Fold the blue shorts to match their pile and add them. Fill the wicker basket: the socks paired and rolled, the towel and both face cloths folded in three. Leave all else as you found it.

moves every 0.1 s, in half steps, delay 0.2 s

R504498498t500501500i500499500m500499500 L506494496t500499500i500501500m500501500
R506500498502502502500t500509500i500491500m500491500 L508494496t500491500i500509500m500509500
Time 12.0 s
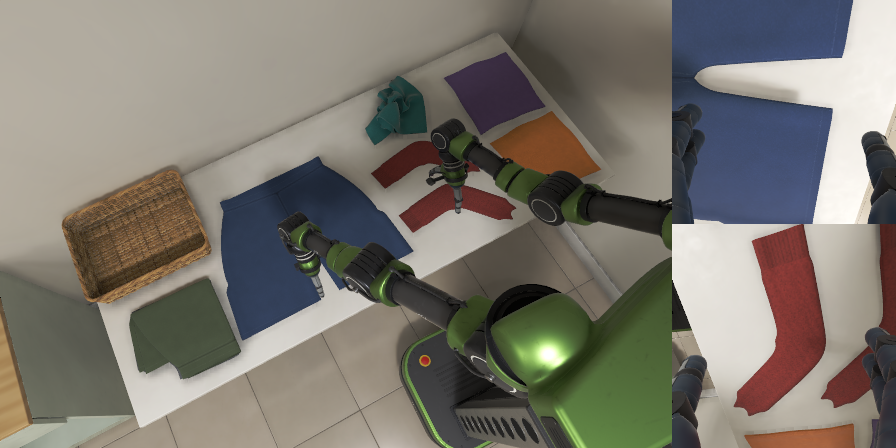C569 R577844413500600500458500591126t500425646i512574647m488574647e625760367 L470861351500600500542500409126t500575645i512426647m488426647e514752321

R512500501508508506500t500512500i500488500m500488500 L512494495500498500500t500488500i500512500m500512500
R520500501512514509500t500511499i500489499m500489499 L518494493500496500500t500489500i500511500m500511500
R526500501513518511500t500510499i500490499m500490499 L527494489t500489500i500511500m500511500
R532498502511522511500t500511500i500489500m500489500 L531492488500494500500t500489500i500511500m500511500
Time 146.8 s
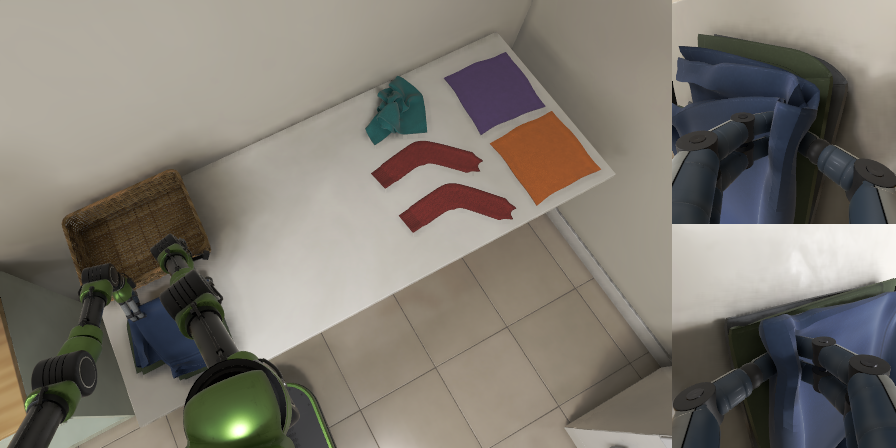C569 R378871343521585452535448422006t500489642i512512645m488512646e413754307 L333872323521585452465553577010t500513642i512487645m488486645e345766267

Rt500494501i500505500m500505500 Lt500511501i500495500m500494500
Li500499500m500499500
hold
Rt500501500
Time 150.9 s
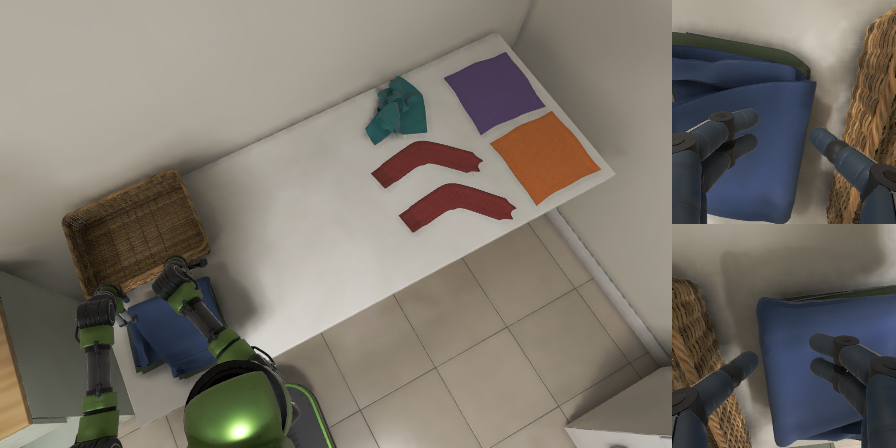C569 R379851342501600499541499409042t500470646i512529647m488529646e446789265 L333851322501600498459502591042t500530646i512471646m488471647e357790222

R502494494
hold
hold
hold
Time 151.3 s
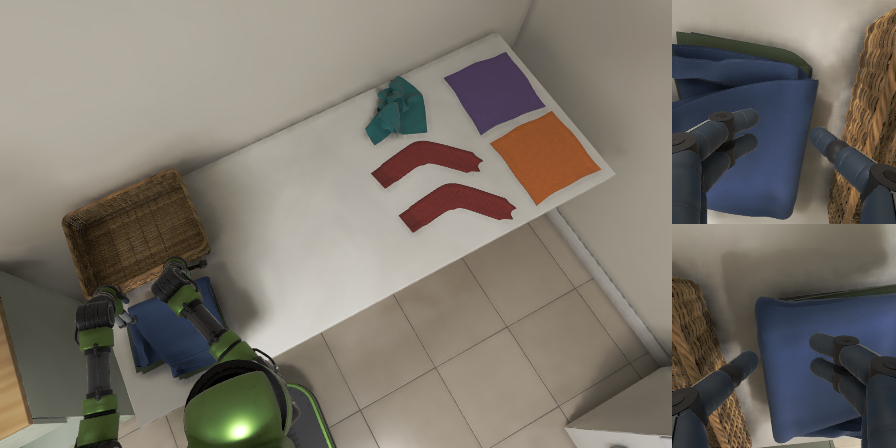C569 R379849341500600500541500409042t500470646i512529647m488529646e447789264 L334849321501600499459501591042t500530646i512471646m488471647e357790221

hold
B500497500
B501493500
L502498498 B502488500
B502483500
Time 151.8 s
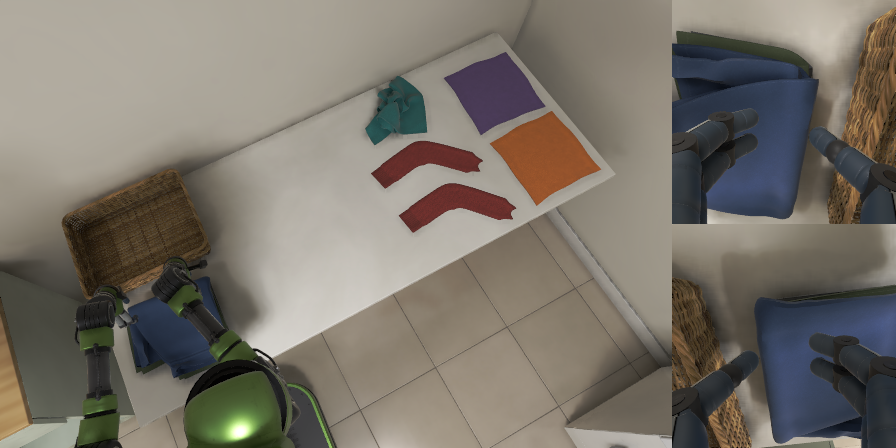C569 R379849341501600500541500409042t500470646i512529647m488529646e447789264 L334849321501600499459501591042t500530646i512471646m488471647e357790221

R506500502 B502478500
B503474500
B504470500
B505466500
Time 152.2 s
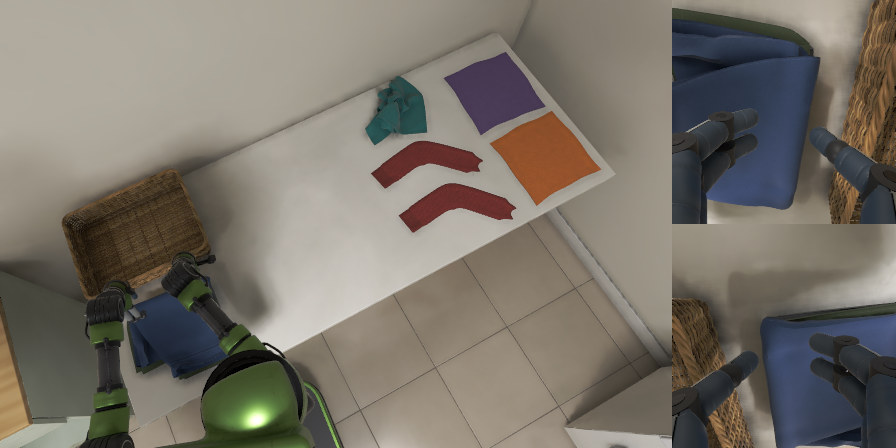C569 R386849346501600500541500409042t500470646i512529647m488529646e453789267 L341849325501600499459501591042t500530646i512471646m488471647e363790224

B505462500
B505458500
B506454500
B506450500
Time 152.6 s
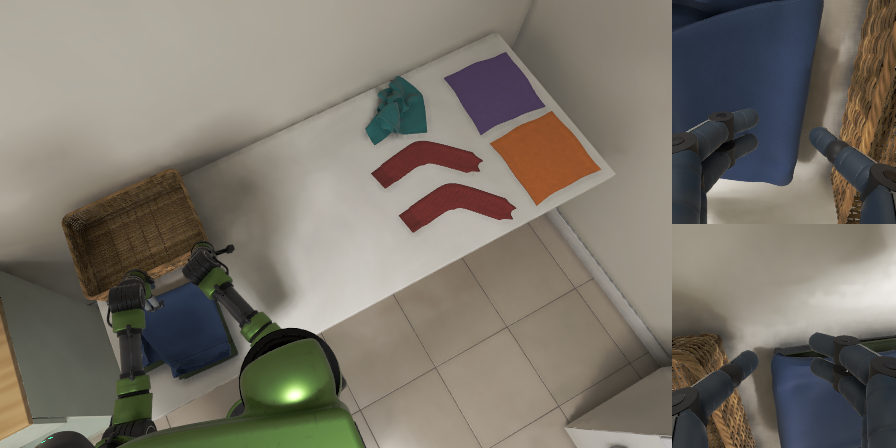C569 R400849354501600500541500409042t500470646i512529647m488529646e466789275 L354849333501600499459501591042t500530646i512471646m488471647e376790232

B506447500
B507444500
B508441500
B508438501
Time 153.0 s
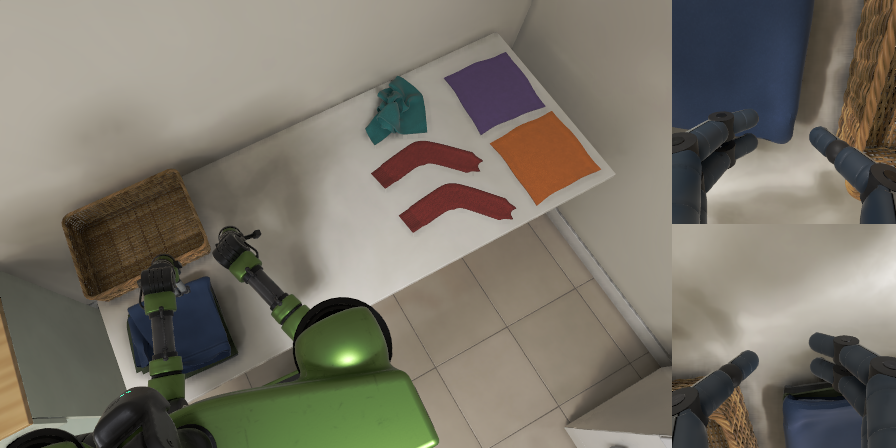C569 R419849365501600500541500409042t500470646i512529647m488529646e484789286 L373849345501600499459501591042t500530646i512471646m488471647e394790243

B508436501
B508434500
B508432500
B509431500
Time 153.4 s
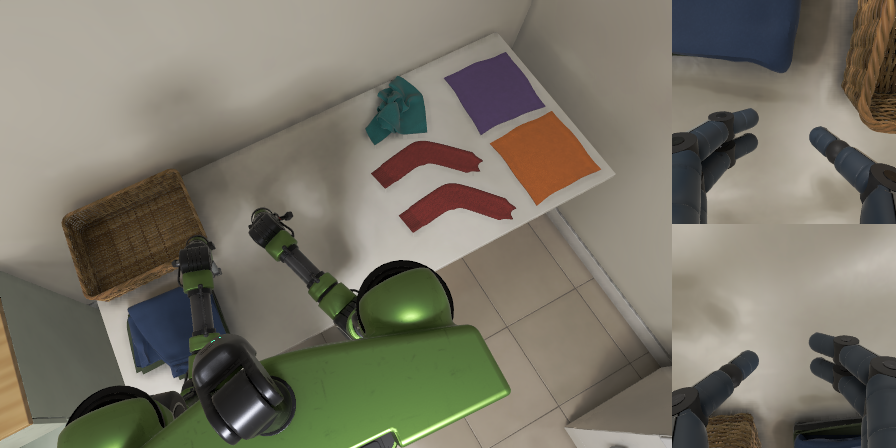C569 R442849379501600500541500409042t500470646i512529647m488529646e507789300 L396849359501600499459501591042t500530646i512471646m488471647e417790256

B509430500
B509428500
B509427500
B509427500
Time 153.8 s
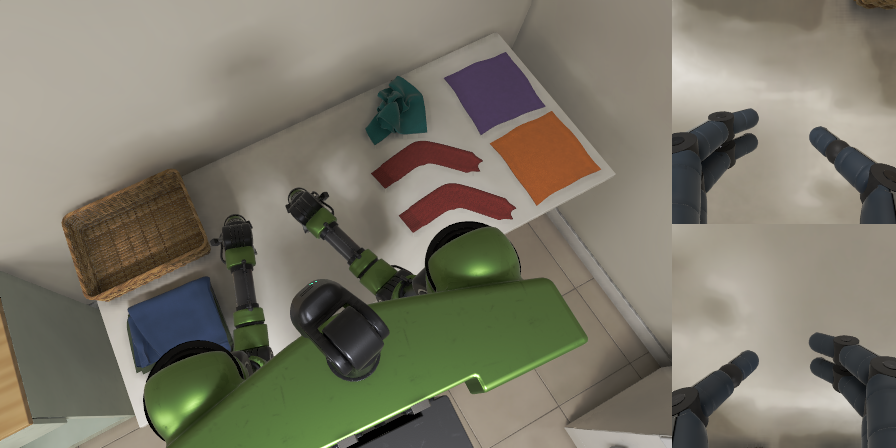C569 R468849395501600500541500409042t500470646i512529647m488529646e533789315 L423849374501600499459501591042t500530646i512471646m488471647e443790272

B509428500
B509428500
B509428500
B509429500
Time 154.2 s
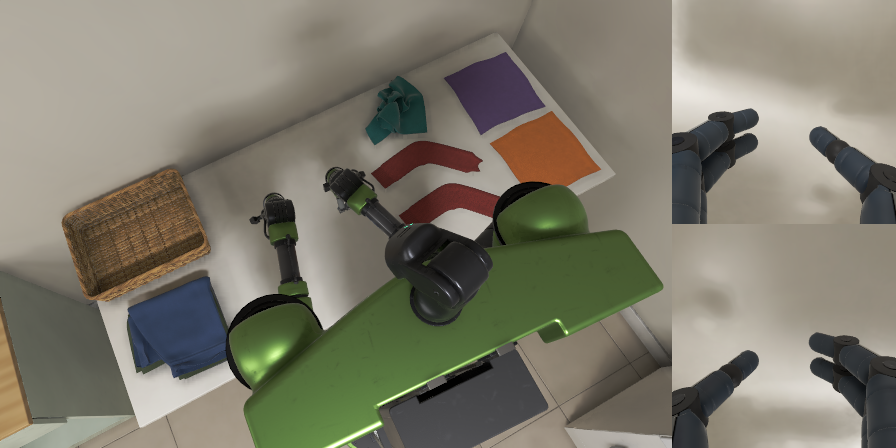C569 R496849411500600500541500409042t500470646i512529647m488529646e560789332 L450849391500600499459501591042t500530646i512471646m488471647e471790288

B509431500
B509432500
B508433501
B508435501
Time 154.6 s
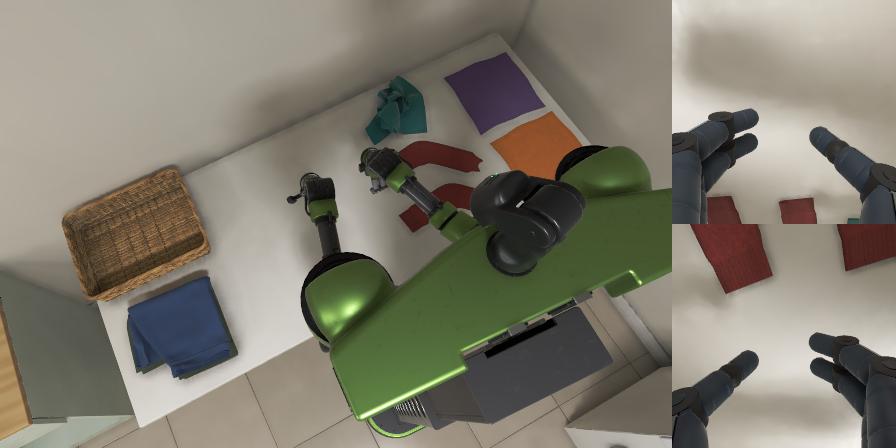C569 R522849427500600500541500409042t500470646i512529647m488529646e587789348 L477849407500600499459501591042t500530646i512471646m488471647e497790304

B508438500
B508441500
B507444500
B506447500
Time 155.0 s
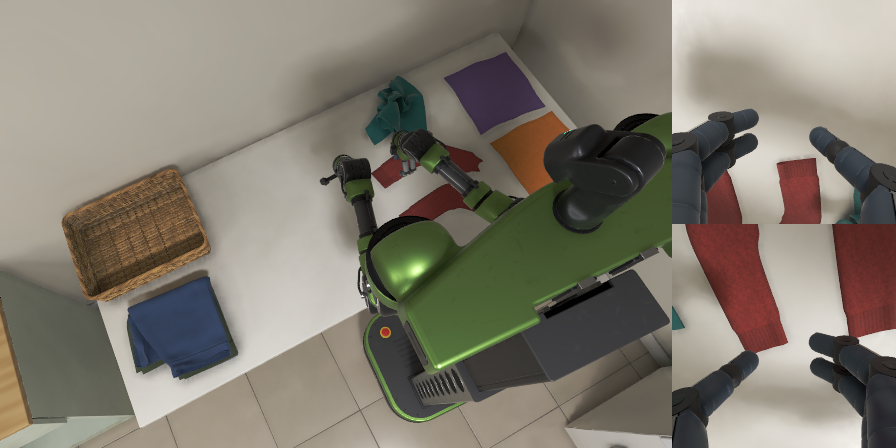C569 R546849442500600500541500409042t500470646i512529647m488529646e611789362 L501849421500600499459501591042t500530646i512471646m488471647e521790319

B506450500
B506454500
B505457500
B505461500
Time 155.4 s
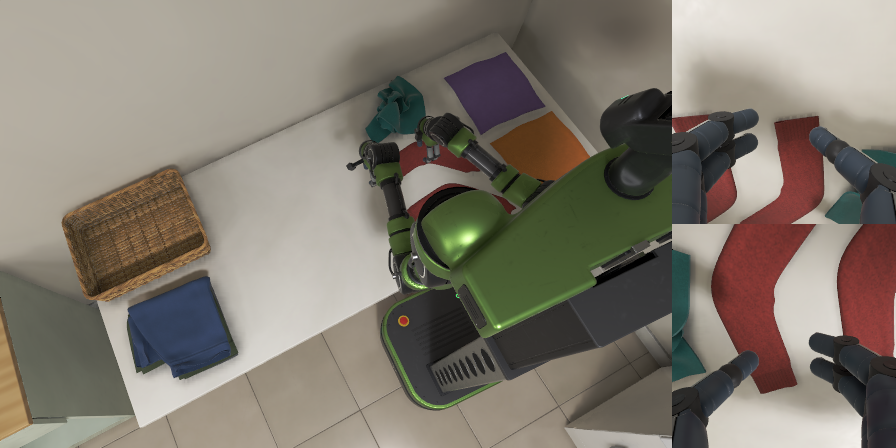C569 R566849453500600500541500409042t500470646i512529647m488529646e631789375 L520849433500600499459501591042t500530646i512471646m488471647e542790331

B505465500
B504470500
B503474500
B502479500
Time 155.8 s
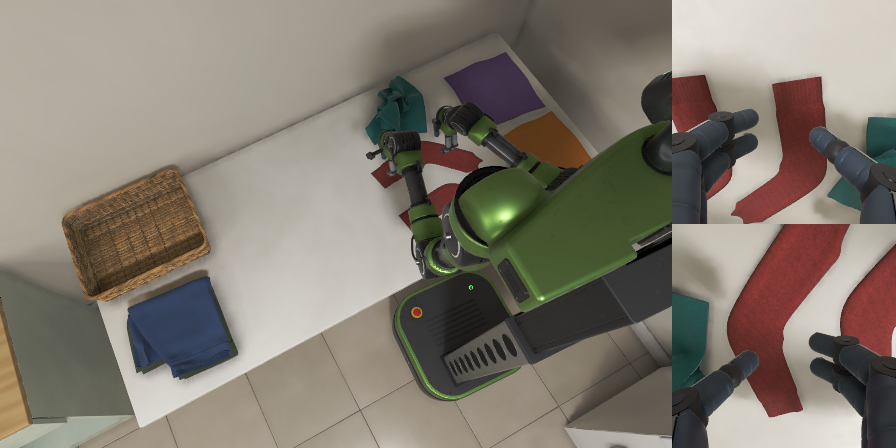C569 R580849462500600500541500409042t500470646i512529647m488529646e646789384 L534849442500600499459501591042t500530646i512471646m488471647e556790340

B502483500
B502488500
B501492500
hold
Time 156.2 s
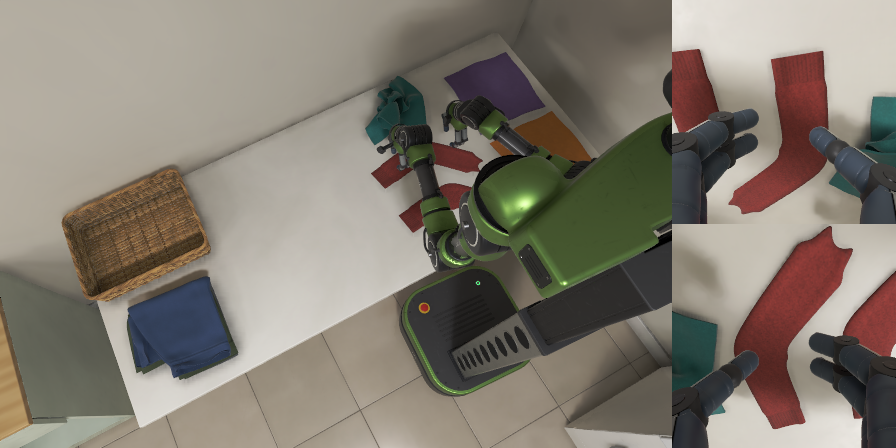C569 R587849466500600500541500409042t500470646i512529647m488529646e654789388 L542849446500600499459501591042t500530646i512471646m488471647e565790345

hold
hold
R506504494500506500500t500502500i500499500 L498506498500498500500t500499500m500501500
R516514493500514500500t500509498i500494499m500494499 L496514500500496500500t500491498i500506499m500507499
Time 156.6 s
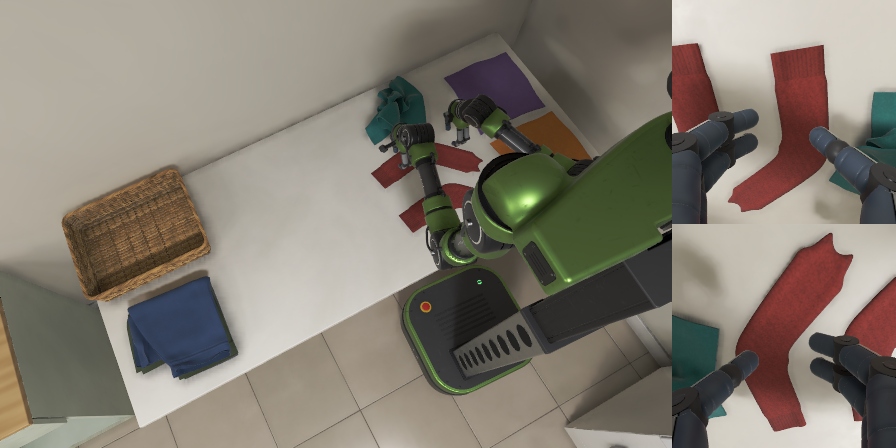C569 R588849467500600500541500409042t500470646i512529647m488529646e656789390 L543849447500600499459501591042t500530646i512471646m488471647e567790346

R531526492500526500500t500504500i500497500m500497500 L494526502500494500500t500497500i500503500m500504500
R539536488500536500500t500507498i500495499m500495499 L490534501500492500500t500493498i500506499m500506498
R545542484502542500500t500514495i500488497m500489497 L488540501502490500500t500485495i500512497m500513496
R547544483502544500500t500498501i500500501m500499501 L488542503502488502500t500501501i500500501m500499501
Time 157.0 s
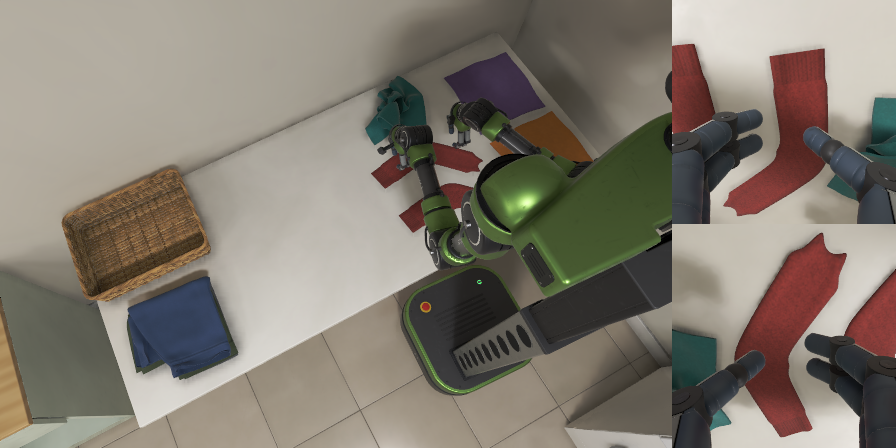C569 R591852466500600500532499405033t500476645i512525646m488526646e657790388 L542852447501600499456501590033t500525645i512474646m488475646e566790347

R547542485502546500500i500503501 L488544501502488502500
R547542485500546500500t500491503m500505502 L488544501500488500500m500493502
R547544485500544500500 L488544501500490500500i500498500
R547544485500544500500 L486542503500490500500
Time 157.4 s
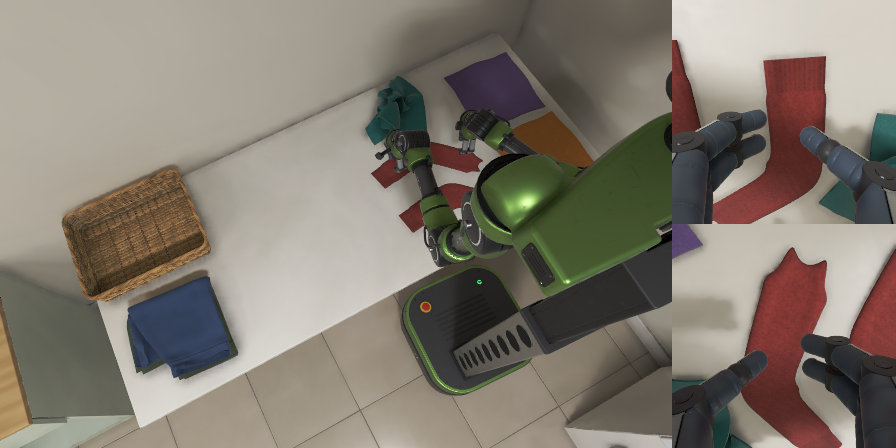C569 R599860463500600500504500400030t500476645i512523646m488523647e660790385 L539860447500600500450500587030t500524645i512476647m488477647e566790349

R547542485500544498500 L486542503502490502500
R545542484500544498500 L486540501502488502500
R537534486500536500500 L490534501
R529526490500526500500 L494524502500494500500
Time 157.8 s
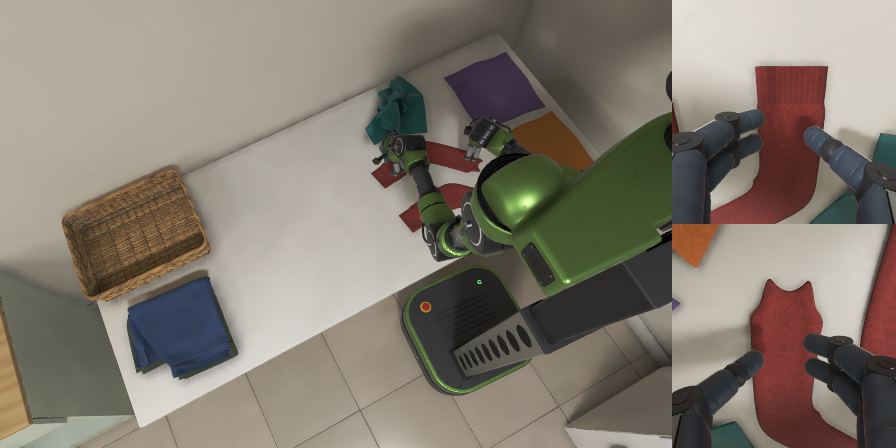C569 R608868461500600500477500403033t500474646i512524646m488525647e662791384 L537868448500600500445500583033t500526646i512476646m488475647e565789352

R516512493500514500500 L496514500500496500500
hold
R502500498
hold
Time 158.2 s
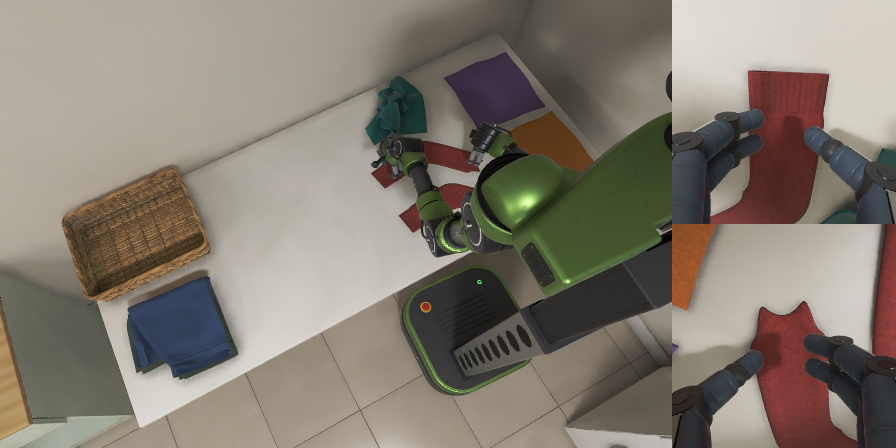C569 R612872460500600500463500407033t500474646i512524646m488525647e663791383 L535873449500600500441500581033t500526646i512476646m488475647e564788355

hold
R496504498 L496502496
R494510498 L492508496
R490516499 L488516493
R490522499 L486520493
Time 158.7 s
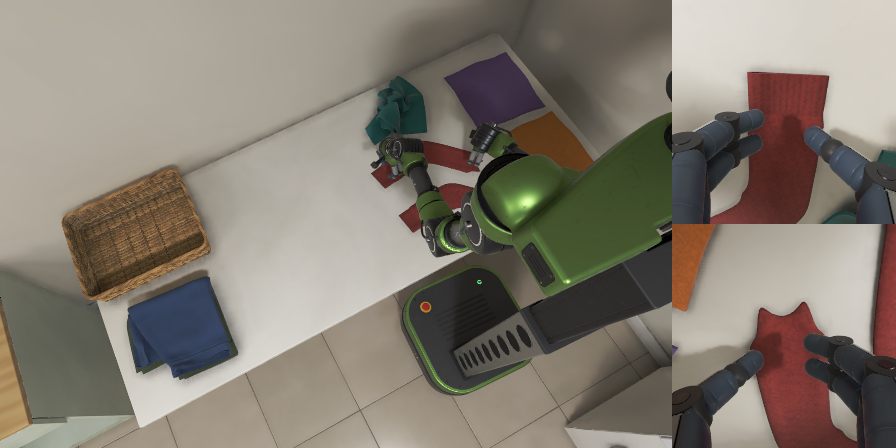C569 R612873459500600500463500407033t500474646i512524646m488525647e662791384 L535873448500600500441500581033t500526646i512476646m488475647e564788355

R490524499502500500500 L486524491
R492526500 L490526493
R496526498 L494528494
R498528498 L498526496
